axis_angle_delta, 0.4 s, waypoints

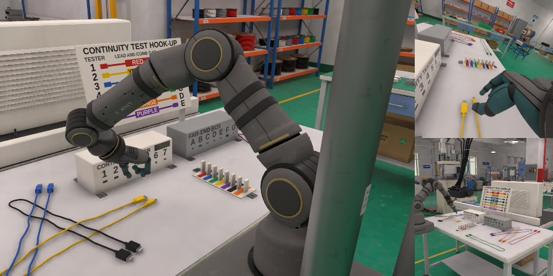R 494 12 97, 36 -25 -90, -56 -83 0, 12, tips 13 21 105, 13 55 105, 5 36 63. Base. Camera -178 498 525, 62 -69 -37, -73 -68 3

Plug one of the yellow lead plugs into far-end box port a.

position: -1.2 0.0 -1.7; rotation: 0.00 0.00 -1.00 33.3; gripper: 0.6; thumb: 0.0 0.1 0.0; index: -0.1 0.0 0.0; middle: 0.0 0.0 0.0
base: 0.0 0.0 0.0
